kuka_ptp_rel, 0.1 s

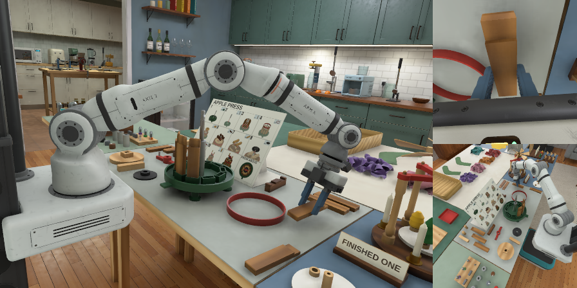R joints 36 60 60 -5 80 -34, 557 -392 52, -32 12 -94, -4 -99 -11, 35. Torso joints 409. Base. Camera -151 -797 428, 63 73 -26, 77 -63 7

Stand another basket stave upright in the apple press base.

PTP_REL {A1 0.47, A2 -1.30, A3 2.13, A4 4.52, A5 2.00, A6 -8.47}
GRIP(24.9)
